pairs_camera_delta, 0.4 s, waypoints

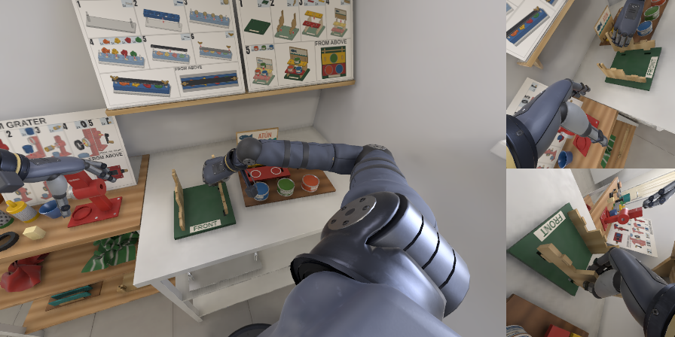R -121 46 670, -8 28 96, -97 22 -14, 5, tips 14 35 124, 21 55 125, 4 56 123, -12 60 122, -28 68 110. L -407 64 478, 0 72 69, -39 64 -66, 96, tips 15 12 123, 21 -106 124, 4 -106 125, -13 -107 122, -28 -104 102. Base. Head -45 44. Camera 591, 0 -72 -70

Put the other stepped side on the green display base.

R: position x=-1 y=+5 z=+4 rotation rx=+0.0 ry=+0.0 rz=+0.7 grip=-5 thumb thumb_x=+0 thumb_y=+8 thumb_z=-2 index index_x=+0 index_y=-6 index_z=-2 middle middle_x=+0 middle_y=-3 middle_z=-1 ring ring_x=+0 ring_y=+0 ring_z=+0 little little_x=+0 little_y=+0 little_z=+0 | L: position x=+0 y=+0 z=+0 | base forward=+0 left=+0 turn_left=+0.0
